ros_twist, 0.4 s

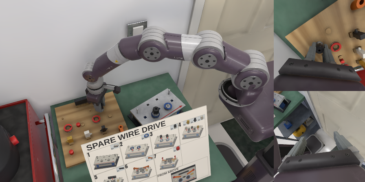R 271 -234 188, 32 59 -74, 82 -56 -9, 94. L 327 645 42, -1 -1 -100, -77 64 0, 26. Base. Camera -293 706 884, 59 -23 -77, -36 -93 0

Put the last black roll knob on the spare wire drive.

right_twist: {linear: {x: 0.000, y: 0.000, z: 0.000}, angular: {x: 0.00, y: 0.00, z: 0.00}}
right_gripper: {position: 0.094}
left_twist: {linear: {x: -0.006, y: -0.012, z: 0.073}, angular: {x: 0.00, y: 0.00, z: 0.11}}
left_gripper: {position: 0.001}
cmd_vel: {linear: {x: 0.000, y: 0.000}, angular: {z: 0.000}}
